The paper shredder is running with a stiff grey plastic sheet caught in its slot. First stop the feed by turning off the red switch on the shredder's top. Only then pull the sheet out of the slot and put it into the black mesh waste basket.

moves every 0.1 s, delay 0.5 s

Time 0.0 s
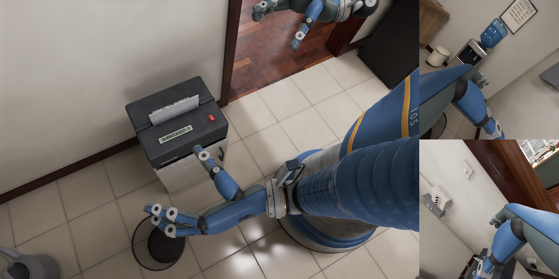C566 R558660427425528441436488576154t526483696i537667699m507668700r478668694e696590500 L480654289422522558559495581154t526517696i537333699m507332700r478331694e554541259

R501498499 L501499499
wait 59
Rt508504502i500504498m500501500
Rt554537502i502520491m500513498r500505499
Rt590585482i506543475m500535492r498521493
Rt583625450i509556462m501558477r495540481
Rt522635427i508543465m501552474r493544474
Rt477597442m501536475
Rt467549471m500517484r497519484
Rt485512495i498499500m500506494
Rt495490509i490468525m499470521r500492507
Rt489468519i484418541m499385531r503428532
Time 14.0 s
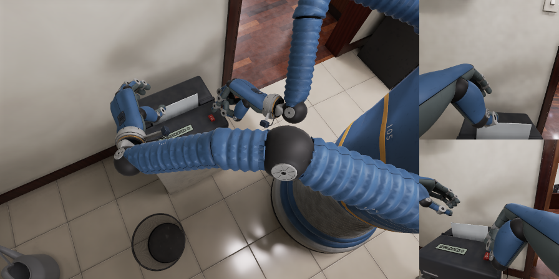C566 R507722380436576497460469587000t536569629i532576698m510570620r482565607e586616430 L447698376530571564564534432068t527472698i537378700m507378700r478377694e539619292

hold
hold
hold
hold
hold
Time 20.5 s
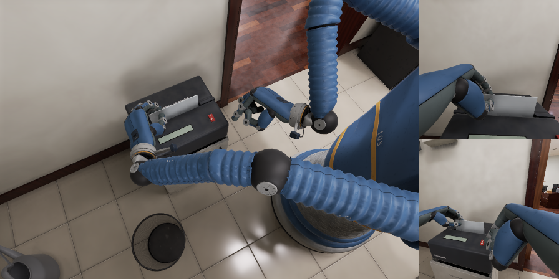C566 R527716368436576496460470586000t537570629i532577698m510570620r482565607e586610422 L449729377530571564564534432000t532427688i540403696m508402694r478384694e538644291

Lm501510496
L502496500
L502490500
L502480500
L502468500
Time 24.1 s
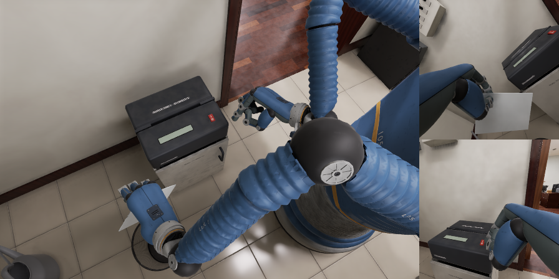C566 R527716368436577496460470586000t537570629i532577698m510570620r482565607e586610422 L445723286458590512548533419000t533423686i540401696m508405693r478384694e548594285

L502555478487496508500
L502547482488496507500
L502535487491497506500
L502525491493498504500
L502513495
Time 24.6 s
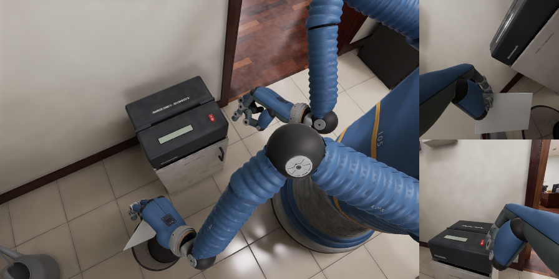C566 R527716367436576496460470586000t537570629i532577698m510570620r482565607e586610422 L444751274446584491550522416000t533423686i540401696m508405693r478384694e543613293

hold
hold
hold
hold
hold
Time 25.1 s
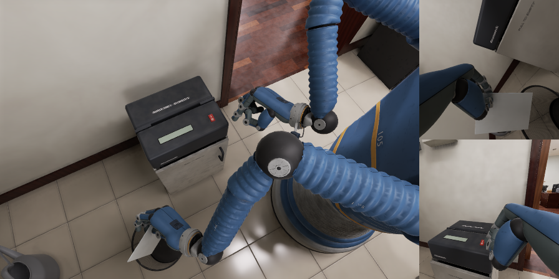C566 R527716368436577496460470586000t537570629i532577698m510570620r482565607e586610422 L444768266440576477552515416000t533423686i540401696m508405693r478384694e541632298

L499499501
hold
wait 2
L501497500500500501500
hold
L501499500
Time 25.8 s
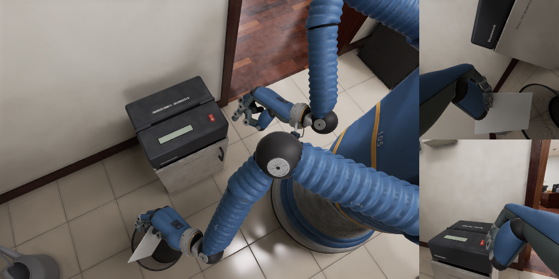C566 R527716368436576496460470586000t537570629i532577698m510570620r482565607e586610422 L444769266440576476552515416000t533423686i540401696m508405693r478384694e541634298

L500507501
L499517502500500501500
L499532502500500502500
L498542502
L498549501500500503500e497555490
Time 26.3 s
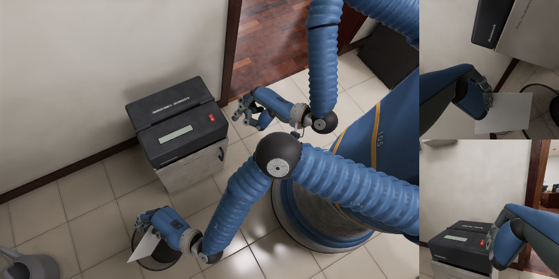C566 R527716367436576496460470586000t537570629i532577698m510570620r482565607e586610422 L444769266439576476552515416000t533423686i540401696m508405693r478384694e541634298

L499550501
L501552501
L501552500
L501553500
L502553500
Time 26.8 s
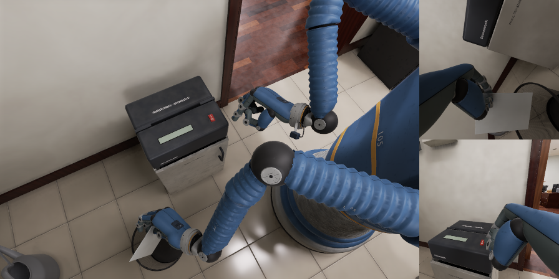C566 R527716367436577496459470586000t537570629i532577698m510570620r482565607e586610422 L442782266439575476552515416000t533423685i540401696m508405693r478384694e540643296

L502547500
L502541500
L502533500
L502528500
L502525500
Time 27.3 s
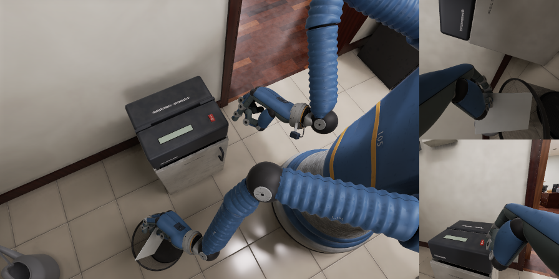C566 R527716367436577496459470586000t537570629i532577698m510570620r482565607e586610422 L442806267438575476552516416000t533423686i540401696m508405693r478384694e540665291

L501524500
L501523501
L501519500
L501511500
hold
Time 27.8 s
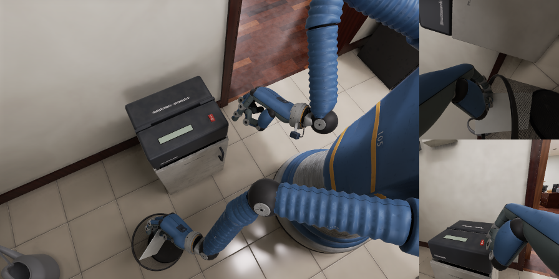C566 R527716367436577496459470586000t537570629i532577698m510570620r482565607e586610422 L442825266438574476552516416000t533423686i540401696m508405693r478384694e543685283

L501498500
hold
hold
Lt501487493i499509497m500506497
L500496500t500495498i500503499m500502499
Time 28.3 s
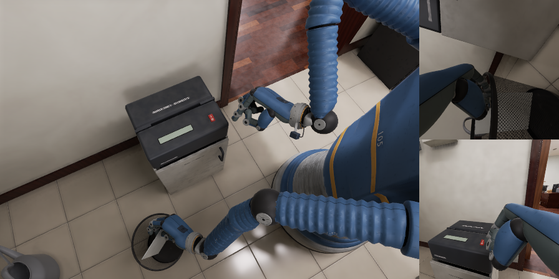C566 R527716367436577496459470586000t537570629i532577698m510570620r482565607e586610422 L442834266437574476552516416000t533423686i540401696m508405693r478384694e546693279

Lt500501500i500499500m500499500r500499500
L501494500t500502500i500498500m500498500r500497500
L503488502t500503500i500497500m500497500r500496500
L505479503t500504500i500497500m500496500r500495500
L507468504t496530508i499484502m500484503r500489500e494475519
L508459503t495531510i498484503m499484505r500493500
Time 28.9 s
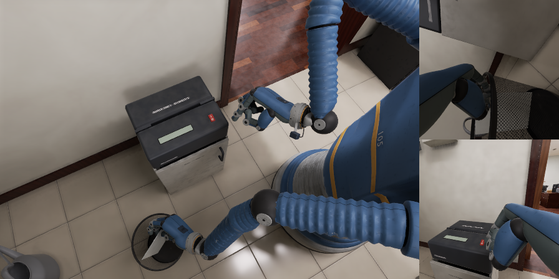C566 R527716367436576496460470586000t537570629i532577698m510570620r482565607e586610422 L442833266437574476552517416000t533423686i540400696m508404693r478384694e546694279

L507449502t496526508i498489503m499488505r500498500
L505442502t497517504i498499501m499495503r500504500
L502438501t498511502i499501500m500497501r500506500
L501437501r500506500
L500441500t499504501r500505500
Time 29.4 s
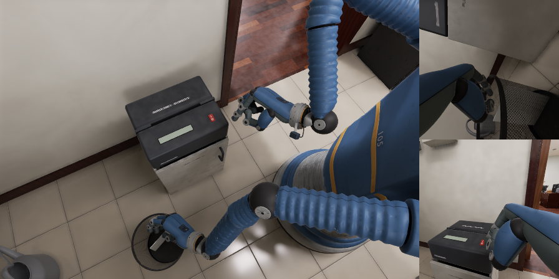C566 R527716368436576496460470586000t537570629i532577698m510570620r482565607e586610422 L444826267437574477551517416026t531442691i540388698m508392695r478374694e544688283

L500448500
L499460500
L500472500
L500484500e501493504
L501492500
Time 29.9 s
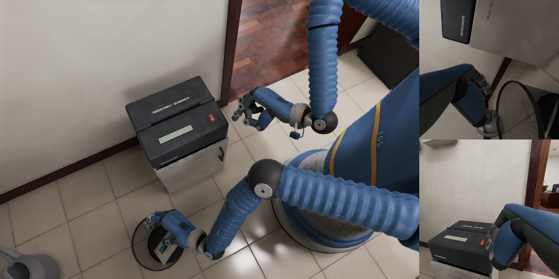C566 R527716367436576496460470586000t537570629i532577698m510570620r482565607e586610422 L446800268436574477551517416058t527466697i537383699m507383699r478380694e540665293

hold
L501498500
hold
hold
hold
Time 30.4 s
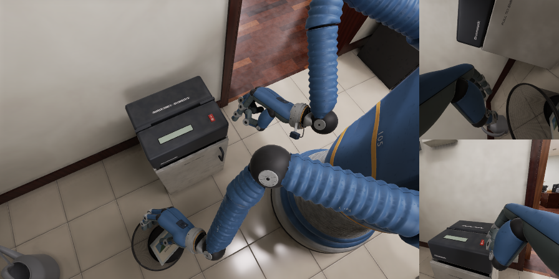C566 R527716367436576496460470586000t537570629i532577698m510570620r482565607e586610422 L445786268437574476551517416060t526468698i537383699m507383699r478381694e540650297

hold
hold
hold
hold
hold
